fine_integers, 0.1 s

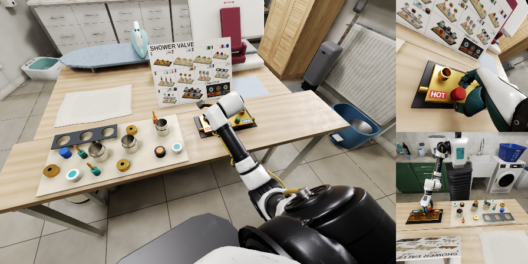R 488 -396 57, -1 0 -100, 82 -57 0, 43, tips 14 18 125, 24 76 125, 6 75 125, -10 41 58, -22 41 52. Base. Camera 81 -41 630, 54 -32 -78, -48 -88 2
48782,-39613,5745,-27838,-14559,147,4250,1359,1811,12454,2373,7582,12544,649,7540,12518,-982,4077,5805,-2180,4058,5245,0,0,0

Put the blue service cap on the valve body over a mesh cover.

48696,-39560,5666,-23729,-20525,19,4252,1459,1811,12454,2347,7524,12542,649,7490,12506,-982,3977,6205,-2180,3958,5545,-6,1,1
